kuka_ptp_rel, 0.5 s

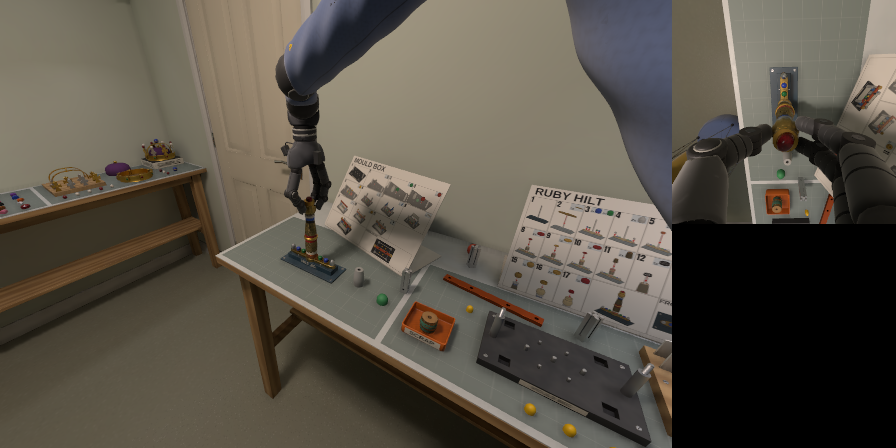R joints 142 -6 -145 83 -32 57 -138, 824 103 1064, 0 -1 -100, 79 -62 0, 28, tips 0 -26 176, 15 24 178, -15 24 177. Torso joints 520. Base. Head 2 28. Camera 147 2 1364, 88 3 -47, 3 -100 0

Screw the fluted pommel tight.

PTP_REL {A1 -5.17, A2 3.82, A3 10.25, A4 -2.78, A5 -19.10, A6 -4.37, A7 45.86}
GRIP(11.9)
SET_thumb({thumb_x 0.0, thumb_y 7.8, thumb_z -4.2})
SET_index({index_x 0.0, index_y -6.4, index_z -2.7})
SET_middle({middle_x 0.0, middle_y -6.4, middle_z -2.3})
